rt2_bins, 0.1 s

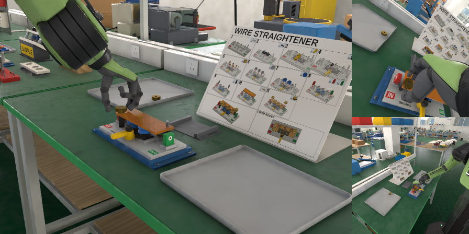R 312 -381 84, -1 3 -100, 57 -82 -3, 44, tips 16 14 124, 23 73 125, 5 73 125, -10 40 64. Base. Camera -655 -609 423, 93 8 -35, 8 -100 1

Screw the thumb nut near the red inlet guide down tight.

0 128 128 128 126 127 141 157 128 129 128 128 128 128 128 128 128 128 128 128 128 128 128
